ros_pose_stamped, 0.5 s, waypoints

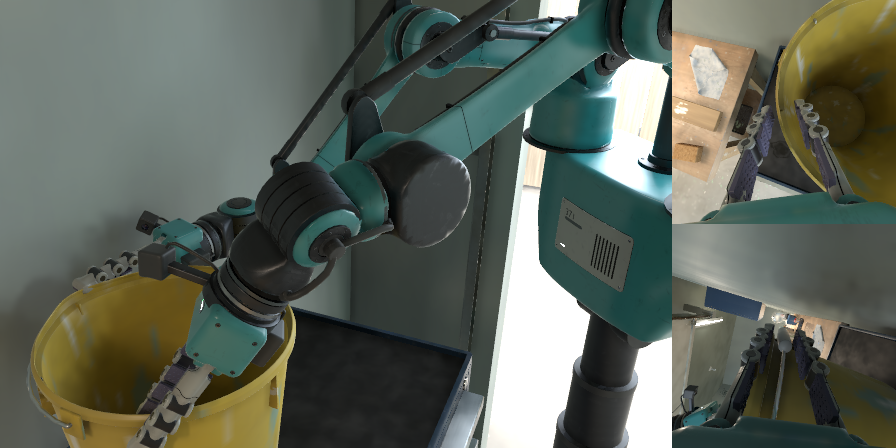R 918 29 1201, 86 51 0, 4 -7 -100, 30. L 878 295 1214, 55 -18 -82, -30 -95 1, 32. Camera 891 794 1652, -32 -83 -45, -93 36 0
right_pose: {position: {x: 0.9177, y: 0.0289, z: 1.2009}, orientation: {x: -0.629, y: 0.326, z: -0.373, w: 0.599}}
right_gripper: {position: 0.0300}
left_pose: {position: {x: 0.8782, y: 0.2946, z: 1.2135}, orientation: {x: 0.943, y: -0.142, z: 0.297, w: 0.050}}
left_gripper: {position: 0.0322}

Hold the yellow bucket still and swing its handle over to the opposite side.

right_pose: {position: {x: 0.9171, y: 0.0202, z: 1.2020}, orientation: {x: -0.629, y: 0.325, z: -0.374, w: 0.599}}
left_pose: {position: {x: 0.8710, y: 0.2961, z: 1.2247}, orientation: {x: 0.943, y: -0.141, z: 0.296, w: 0.046}}
left_gripper: {position: 0.0395}
